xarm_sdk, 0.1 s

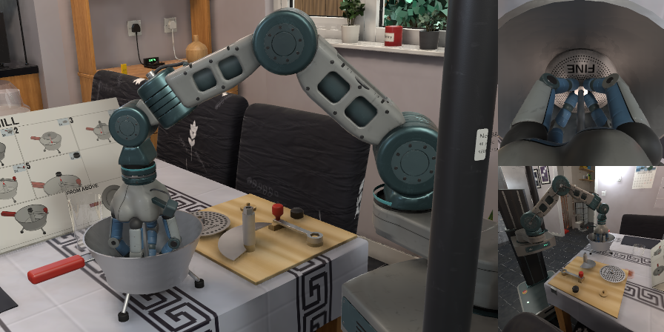R 420 446 64, 0 0 -100, 38 92 0, 18, tips 0 -18 156, 18 0 157, 0 19 157, -19 0 157. Camera -532 543 550, 91 -28 -31, -31 -95 -3
arm.set_servo_cartesian([420.1, 446.3, 63.9, 179.8, 0.2, 157.6])
arm.set_gripper_position(97)
arm.move_thumb(0.0, -18.2, 156.5)
arm.move_index(18.3, 0.0, 157.0)
arm.move_middle(0.0, 19.1, 156.9)
arm.move_ring(-18.8, 0.0, 157.0)

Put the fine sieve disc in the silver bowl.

arm.set_servo_cartesian([420.1, 446.3, 62.7, 179.9, 0.2, 157.6])
arm.set_gripper_position(126)
arm.move_thumb(0.0, -22.2, 156.5)
arm.move_index(22.3, 0.0, 157.0)
arm.move_middle(0.0, 23.1, 156.9)
arm.move_ring(-22.8, 0.0, 157.0)
